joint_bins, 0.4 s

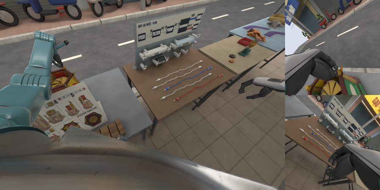R joints 78 71 -82 81 107 -48 -37, 519 -432 237, 4 0 -100, 81 59 3, 21, tips 15 29 124, 24 65 125, 6 65 125. L joints 49 46 0 50 1 -80 55, 476 702 219, 1 1 -100, -10 -99 -1, 0, tips 15 -41 123, 24 -53 125, 6 -51 123. Torso joints 403. Base. Head 15 56. Camera 105 16 647, 54 15 -83, 26 -97 0

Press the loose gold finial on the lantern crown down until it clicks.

128 129 128 128 129 128 127 59 128 128 128 128 128 128 128 128 128 127 130 129 137 129 120 126 0 128 128 128 128 128 128 128 128 128 128 128 128 128 128 128
